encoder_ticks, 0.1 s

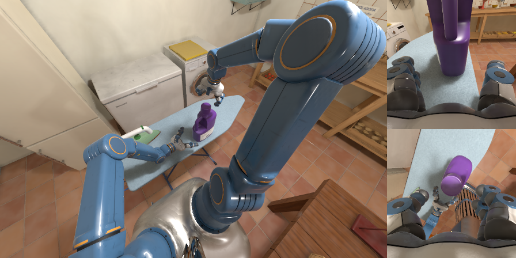R joints 31 6 8 110 -25 45 142, 409 -399 1234, 20 -7 -98, -87 -47 -15, 75, tips 0 -50 116, 15 48 117, -15 48 117. L joints -14 90 4 89 110 56 -92, 408 -260 970, 9 -98 -17, -100 -9 0, 115, tips 0 72 116, 15 -71 117, -15 -71 117. Torso joints 356. Camera 40 -42 1679, 47 -33 -82, -58 -82 0
2395,2121,2139,3305,1760,2561,3669,75,0,-50,116,15,48,117,-15,48,117,1891,3069,2091,3064,3298,2689,997,115,0,72,116,15,-71,117,-15,-71,117,356

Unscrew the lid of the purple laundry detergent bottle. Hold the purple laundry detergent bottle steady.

2366,2144,2138,3301,1720,2594,3769,76,0,-50,116,15,48,117,-15,48,117,1890,3069,2092,3064,3301,2687,994,115,0,72,116,15,-71,117,-15,-71,117,356
